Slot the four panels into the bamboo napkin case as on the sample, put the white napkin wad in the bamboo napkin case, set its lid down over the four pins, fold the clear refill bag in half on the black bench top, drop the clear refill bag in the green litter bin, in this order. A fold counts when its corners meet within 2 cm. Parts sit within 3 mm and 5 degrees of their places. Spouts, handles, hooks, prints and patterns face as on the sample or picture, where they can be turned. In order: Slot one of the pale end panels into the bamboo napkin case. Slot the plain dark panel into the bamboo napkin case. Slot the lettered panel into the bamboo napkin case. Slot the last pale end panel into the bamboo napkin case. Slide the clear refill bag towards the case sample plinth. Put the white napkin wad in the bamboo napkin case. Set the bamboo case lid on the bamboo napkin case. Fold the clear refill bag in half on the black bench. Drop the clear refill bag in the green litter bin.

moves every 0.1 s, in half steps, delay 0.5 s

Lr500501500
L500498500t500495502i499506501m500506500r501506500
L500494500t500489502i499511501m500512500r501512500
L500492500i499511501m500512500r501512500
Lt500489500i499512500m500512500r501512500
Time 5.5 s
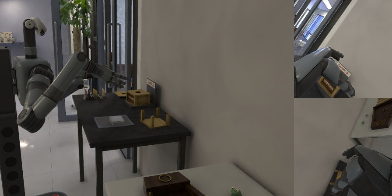C516 R463570612553527580570540440096t517487622i529606624m506607625r482607621e378606537 L435590741599513489486528405096t517513622i529394624m506393625r482393621e315647715

Lt500490500i499512500m500512500r501512500
Lt500490500i499511500m500512500r501512500
Lt500488500i499511500m500512500r501512500
R500498500 L500498500t500489500i499512500m500512500r501512500
R500490500e500490500 L500490500t500491500i499512500m500512500r501512500e500490500
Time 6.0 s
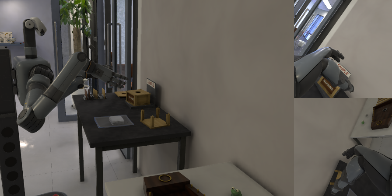C516 R463570612553527580570540440096t517487622i529606624m506607625r482607621e378606537 L435589741599513489486528405083t517504624i528404625m506403625r483404621e316647716

R500476500e500476500 L500478500t500491500i499512500m500512500r501512500e498476499
R500464500e498464499 L498466499t500491500i499506500m500505500r500505500e498464499
R497456501e503458499 L498456499t500490500i500505500m500505500r500504500e501460503
R497448501e509452499 L500448500t500494499i500505499m500503499e509458505
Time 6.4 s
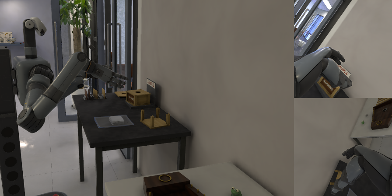C516 R463570612553527580570540440096t517487622i529606624m506607625r482607621e378606537 L435588741599513489486528405057t517492624i527418625m506418625r484418621e316647716

R500452500e506456500 L500452500t501485496i499511497m500507498e505458504
R502458501e500460500 L500458500t500499500i500501500m500501500e500458500
R500460500e497460501 L500460500t500492498i500503499m500502500e499458497
R498456499e500456500 L500456500t499505501i501494501m500498501e502458501
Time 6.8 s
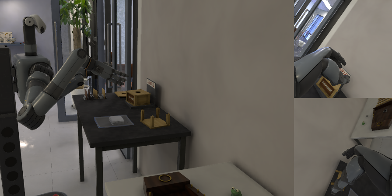C516 R463565612553527580570540440096t517487622i529606624m506607625r482607621e378602537 L435584741599513489486528405032t517480624i525432625m506431625r486432621e316642716

R500458500e500460500 L499458502t500503501e500460500
R500460500e500460500 L499460502e498460499
R500460500e498460499 L500462500t500502501e498460499
R500460500e498460499 L500460500e500460500
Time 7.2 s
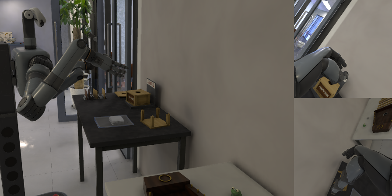C516 R463555612553527580569540440096t517487622i529606624m506607625r482607621e380592536 L435573741598513489486528405013t518468622i525440623m506436623r486433621e317633717

R500462500e499462502 L500462500e498460499
R500458500e500460500 L500458500e500458500
R500458500e500458500 L500458500e500458500
R500460500e498458499 L500458500e500458500
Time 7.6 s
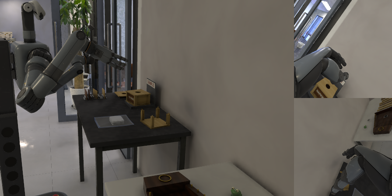C516 R463545612553527580569540440096t517487622i529606624m506607625r482607621e380581536 L435563742599513489486528405021t517472623i525434624m506434624r486433621e317622717

R500464500e496462501 L500464500e497460497
R500472500e490468503 L500472500e490460492
R500484500e493480502 L498484499e491474495
hold
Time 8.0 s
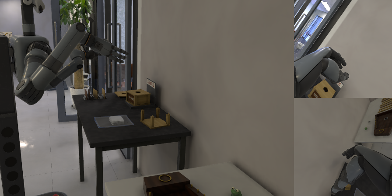C516 R463536612553527580570540440096t517487622i529606624m506607625r482607621e380572536 L435554741599513489486528405022t517473624i525434624m506434624r486433621e317613717

L500500500
hold
hold
hold
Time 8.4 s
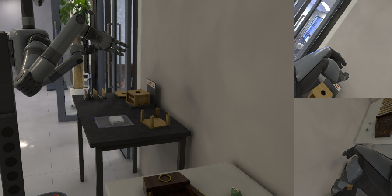C516 R463529612553527580570540440096t517487622i529606624m506607625r482607621e378565537 L435547741599513489486528405022t517473624i525434624m506434624r486433621e316605716

B498500497
B493500489
B485500475
R493498495 L498496495 B476501460
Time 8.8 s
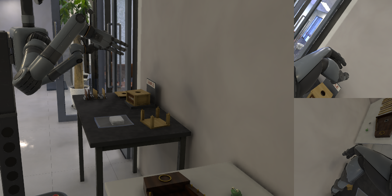C516 R463529612553527580570540440096t517487622i529606624m506607625r482607621e378565537 L435547741599513489486528405022t517473624i525434624m506434624r486433621e316605716

B468502448
R489496490 B462502439
L493496495 B458503434
B455503428
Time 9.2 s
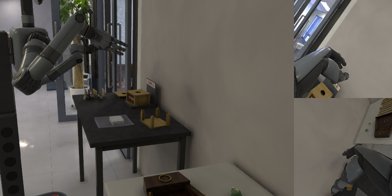C516 R462529610554527580569540439096t517487622i529606624m506607625r482607621e376565536 L435547740598513488485528405022t517473624i525434624m506434624r486433621e316605716

B453503426
L499500502 B454503427
B456503429
B459503434
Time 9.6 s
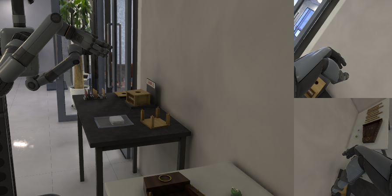C516 R444529585565527571559540430096t517487622i529606624m506607625r482607621e348565524 L437547717596513474471528409022t517473624i525434624m506434624r486433621e315605711

B463502444
B470502455
L504502506 B478501467
B486501479
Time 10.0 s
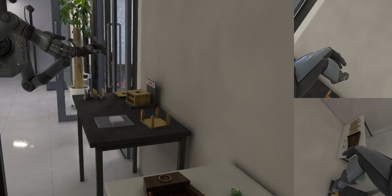C516 R404529550581527553540540418096t517487622i529606623m506607625r482607621e291565515 L430547680586513451449528419022t517473624i525434624m506434624r486433621e311605703

R512502502 L508504503 B495501492
L508504503 B505501498
B516501498
R508502501 B527500494
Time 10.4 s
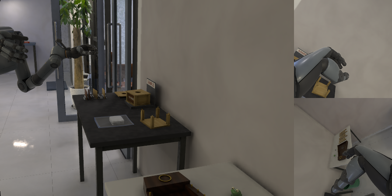C516 R373528532588527539526540412096t517487622i529606623m506607625r482607621e261565516 L421546656577513437437528428022t517473624i525434624m506434624r486433621e308605699

B538500489
B547500487
B554500488
L504502499 B560499487
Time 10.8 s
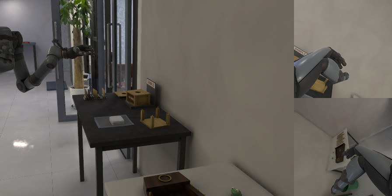C516 R370528531589527537524540412096t517487622i529606623m506607625r482607621e259565516 L420546654576513436435528429022t517473624i525434624m506434624r486433621e308605699

B564499486
B566499487
B566499489
B565499488
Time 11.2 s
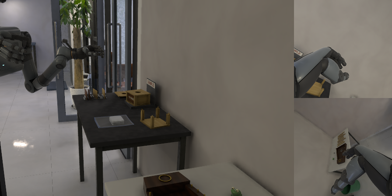C516 R387528527590527535523540411096t517487622i529606623m506607625r482607621e278565514 L439547649574513434434528431022t517473624i525434624m506434624r486433621e331605696

B561499489
B555499491
B547499492
B539499494
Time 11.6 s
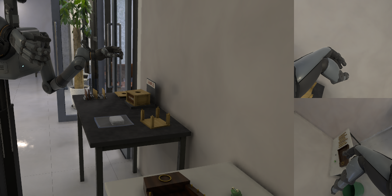C516 R408529522591527532520540410096t517487622i529606623m506607625r482607621e296565512 L464547642572513432432528433022t517473624i525434624m506434624r486433621e353605693

B529499496
B518500499
B507500501
hold
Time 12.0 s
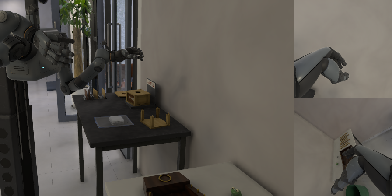C516 R432529514592527529517540410096t517487622i529606623m506607625r482607621e318565509 L491547633570513430429528435022t517473624i525434624m506434624r486433621e382605688

hold
hold
hold
hold
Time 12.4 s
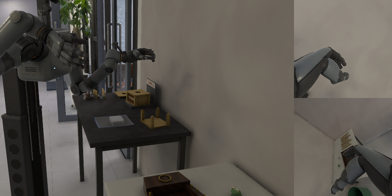C516 R444529510592528528515540410096t517487622i529606623m506607625r482607621e330565507 L505547628569514429428528436022t517473624i525434624m506434624r486433621e397605685

L504502501
L501506509501498503500
L505516521502498507500
L515528535503496510500e489500507
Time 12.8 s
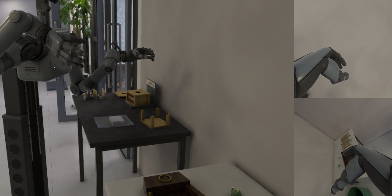C516 R442528511592527528516540410096t517487622i529606623m506607625r482607621e330565507 L503547629569513429428528436022t517473624i525434624m506434624r486433621e396605685

L522542550504494514500e483500507
L526558564506492519500e479500512
L522568580506490524500e477498517
L517576595507490528500e472498520
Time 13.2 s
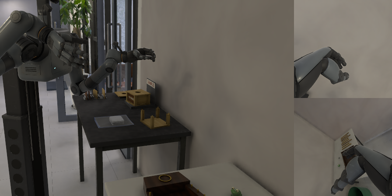C516 R443529511592527528516540410096t517487622i529606623m506607625r482607621e330565507 L504548629569514429429528436022t517473624i525434624m506434624r486433621e396605685

L512586608508490531500e467496522
L501594621509488533500e461494526
L488600636508488537500e454490528
L467606647507490541500e448488528
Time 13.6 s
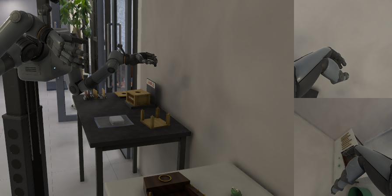C516 R443529511592527528516540410096t517487622i529606623m506607625r482607621e330565507 L509557640570523433429522434022t517473624i525434624m506434624r486433621e393605687

L441608660505490544500e439484529
L411604668507488547500e428478530
L380592670505488551500e420470527
L351578663505490553500e415464525
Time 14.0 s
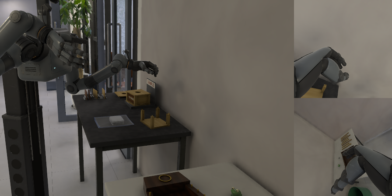C516 R443529511592527528516540410096t517487622i529606623m506607625r482607621e330565507 L511579667567545441431508428022t517473624i525434624m506434624r486433621e383603694

L325558652505494553500e408456520
L307534637503496552500e407448516
L298506621503500550500e410440515
R498500499 L303482613507508545500e421436514
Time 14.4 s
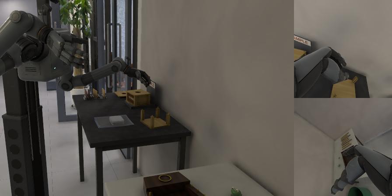C516 R443529511592527528516540410096t517487622i529606623m506607625r482607621e330565507 L498600698554565447436491424022t517473624i525434624m506434624r486433621e371600699

L322462613513518536500e439440517
L355454621519528524500e463452521
L400456626526534511500e489472524
L436466626531534503500e510490525
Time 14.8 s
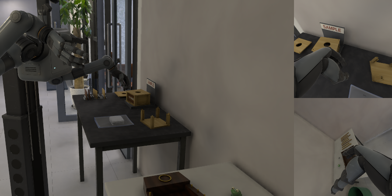C516 R443528511592527528516540410096t517487622i529606623m506607625r482607621e330565507 L455614735525584451449468420022t517473624i525434624m506434624r486433621e346588703

L458478623535532498500e522502523
L467486618536530496500e529510521
L470490608536528496500e531512520
L471494600533524497500e530512517
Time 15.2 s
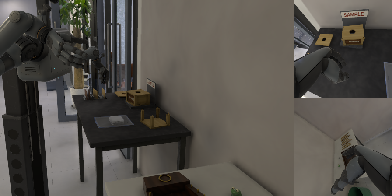C516 R442529511592527528516540410096t517487622i529606623m506607625r482607621e330565507 L421607757500591458447465423022t517473624i525434624m506434624r486433621e337579706

L472498592532522499500e530512517
R502500501 L473502582530518500500e529512513
L475504570527516501500e526510511
L477504558524514504500e522508510
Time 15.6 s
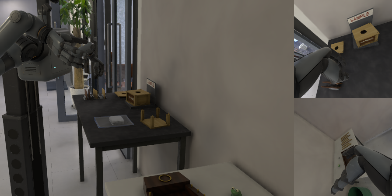C516 R443528511592527528516540410096t517487622i529606623m506607625r482607621e330565507 L409602784493598482429482432022t517473624i525434624m506434624r486433621e341578711

L479504548520510503500e521506507
L482502538516508502500e517504506
L486504529514506503500e511504504
L491504520509504503500e508504503
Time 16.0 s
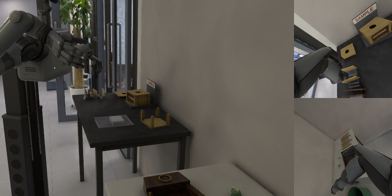C516 R443528511592527528516540410096t517487622i529606623m506607625r482607621e330565507 L402600807494599508418499443022t517473624i525434624m506434624r486433621e349581715

L494502511e506502502
hold
hold
hold
